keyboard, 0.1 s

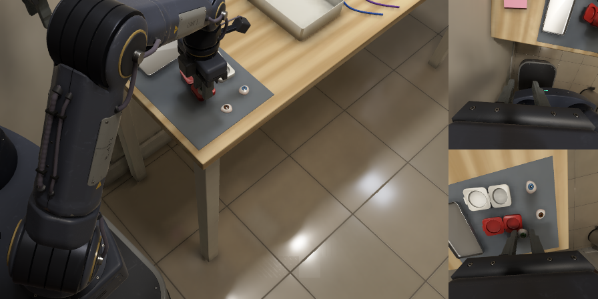R -32 815 627, 0 100 0, 55 0 -83, 25. L -343 675 692, 0 100 0, 72 1 -69, 38. Camera 866, 1 86 50, 100 -2 0

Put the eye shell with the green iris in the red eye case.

R> f6 w7 x2
